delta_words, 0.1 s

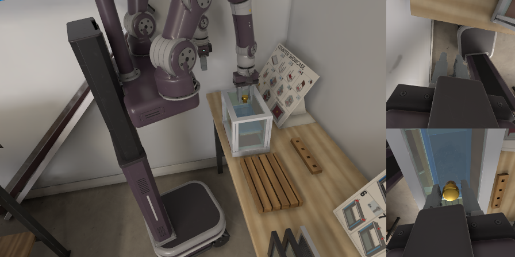R 158 589 887, 0 100 0, 98 0 18, 38. L -9 550 1151, -1 100 0, 11 0 -99, 16. Base. Camera 813, -7 64 77, 99 12 0

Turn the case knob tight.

R right 0 ccw 24 L right 0 tipaway 0 B500500500
